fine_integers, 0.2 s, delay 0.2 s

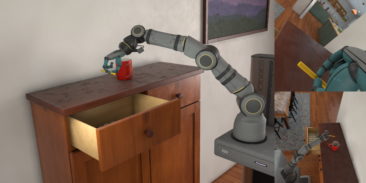R 443 -450 1238, 23 -7 -97, 89 -38 24, 0, tips 14 30 90, 16 45 92, 5 38 54. Camera 1201 556 1520, -64 -71 -28, -73 68 -5
44348,-45007,123761,24470,16316,2289,0,1429,2955,8967,1624,4471,9189,519,3771,5398

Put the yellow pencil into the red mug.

41599,-45310,129454,25845,13037,5495,7,1457,3297,8835,1679,4075,8963,519,3773,5388
